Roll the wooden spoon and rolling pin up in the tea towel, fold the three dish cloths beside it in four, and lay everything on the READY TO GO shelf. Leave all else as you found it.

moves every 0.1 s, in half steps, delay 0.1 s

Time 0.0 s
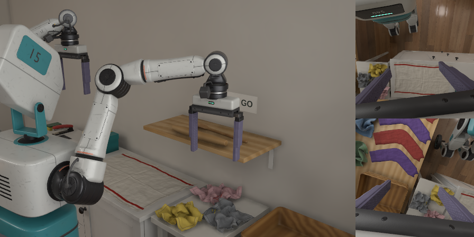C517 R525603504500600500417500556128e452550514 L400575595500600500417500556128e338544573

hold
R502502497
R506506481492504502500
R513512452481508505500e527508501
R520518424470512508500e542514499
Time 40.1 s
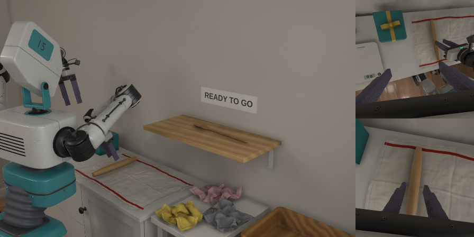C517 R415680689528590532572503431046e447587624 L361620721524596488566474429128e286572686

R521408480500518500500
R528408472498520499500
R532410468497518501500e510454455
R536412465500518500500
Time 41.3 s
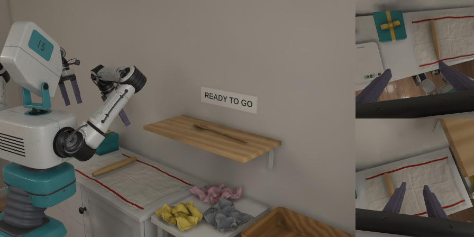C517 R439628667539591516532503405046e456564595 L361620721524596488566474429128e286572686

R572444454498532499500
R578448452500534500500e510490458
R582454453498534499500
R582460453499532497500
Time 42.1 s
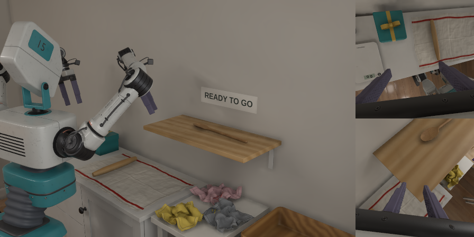C517 R473610645541591495483503402046e463563578 L361620721524596488566474429128e286572686

R580498456502528497500
R580500456501526498500e516510472
R583500455501526498500
R587500457502526497500
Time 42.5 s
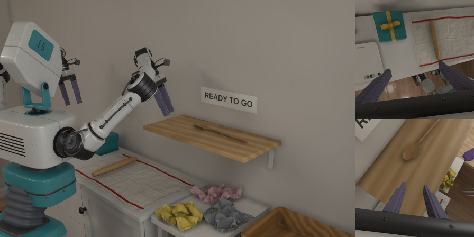C517 R491609635540591488462504407046e467566572 L361620721524596488566474429128e286572686

R588500458502526497500
R587500460501526498500
R585500461501526498500
R585502464501528498500
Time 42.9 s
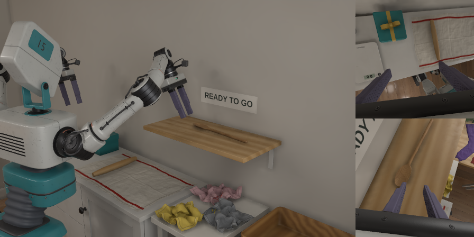C517 R510609626537591481445505417046e471570569 L361620721524596488566474429128e286572686

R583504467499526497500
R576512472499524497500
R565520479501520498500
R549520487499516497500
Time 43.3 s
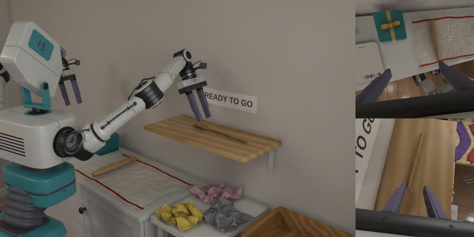C517 R527611619533591474430506429046e473573572 L361620721524596488566474429128e286572686

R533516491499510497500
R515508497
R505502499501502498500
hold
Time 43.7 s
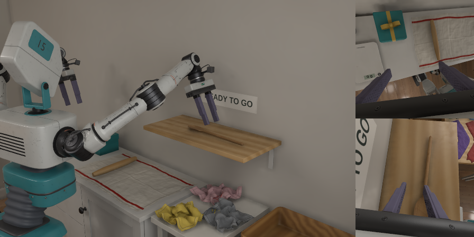C517 R533614617532591472425506434046e474576575 L361620721524596488566474429128e286572686

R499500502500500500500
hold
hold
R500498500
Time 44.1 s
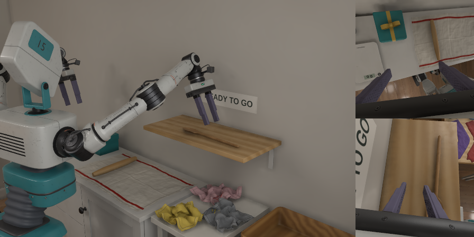C517 R533614617532591472425506434046e474576575 L361620721524596488566474429128e286572686

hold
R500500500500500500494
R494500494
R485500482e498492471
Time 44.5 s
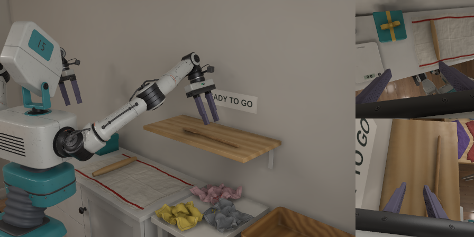C517 R533614617532591472425506434046e474576575 L361620721524596488566474429128e286572686

R477500468500498500500
R468502459499496502500
R469504457
R475506463499498502500
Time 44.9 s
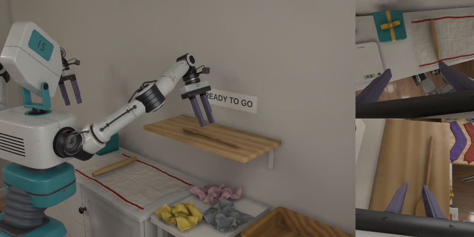C517 R528614610533590473426506433040e474575566 L361620721524596488566474429128e286572686

R483506469
R492506474498498503500
R499516481
R504528484
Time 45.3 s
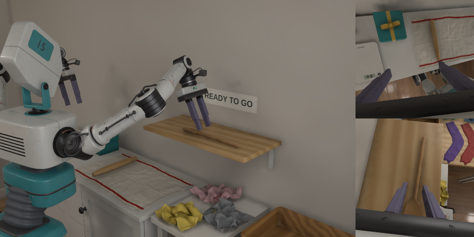C517 R525616604532591472427505431040e475577557 L361620721524596488566474429128e286572686

R508532486
R508530491
R505522496
hold
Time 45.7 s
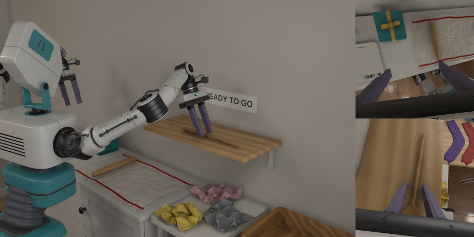C517 R526622601532591472427504431040e477580553 L361620721524596488566474429128e286572686

hold
R500502500500500500460
hold
hold
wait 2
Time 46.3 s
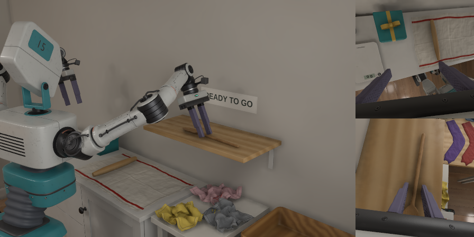C517 R526623601532591472427504431023e477581553 L361620721524596488566474429128e286572686

hold
hold
hold
R496486502
R492470507
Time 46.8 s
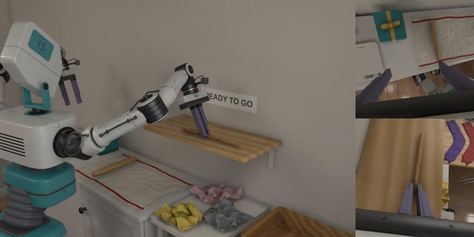C517 R526623601532591472427505431010e477581553 L361620721524596488566474429128e286572686

R483458513500498500500
R475456520500494500500
R461464528500488500500
R449476537500482500500e486476508
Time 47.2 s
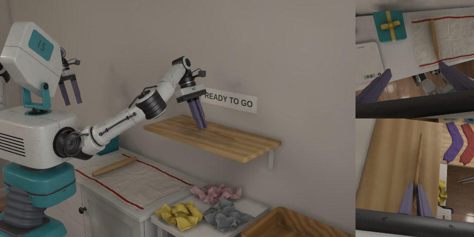C517 R523615604532591473429504430010e475577556 L361620721524596488566474429128e286572686

R436482544500478500500
R424484549500478500500
R416488554500478500500
R413490556499478502500
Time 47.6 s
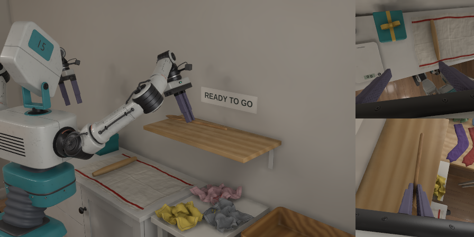C517 R509610614537590478440505420010e473572558 L361620721524596488566475429128e286572686

R409492559501478503500e478472531
R408494560502478501500e474470533
R411496560502478501500e476472537
R412498558499478502500e476476542
